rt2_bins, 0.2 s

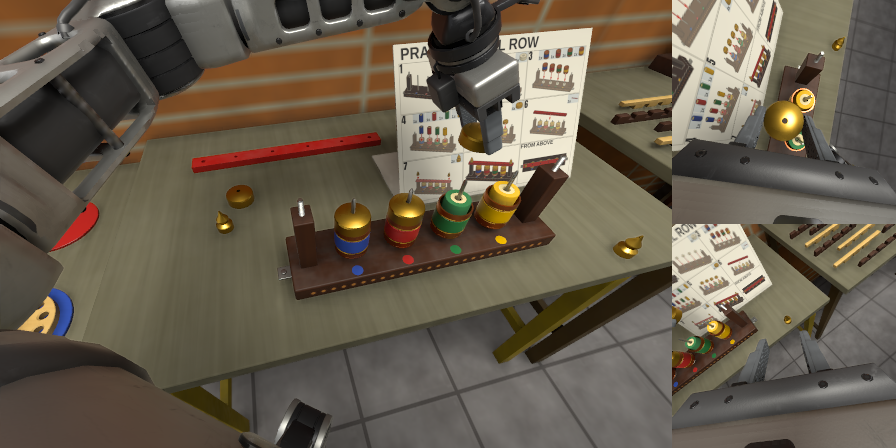R 414 -339 1017, 70 10 -71, 15 -99 0, 43. L 529 -19 946, 29 -40 -87, -81 -59 0, 50. Base. Head 22 49. Camera 112 29 1168, 61 25 -75, 38 -93 0

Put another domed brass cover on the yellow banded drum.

0 128 128 128 128 128 128 154 126 96 126 128 128 128 149 128 128 128 128 128
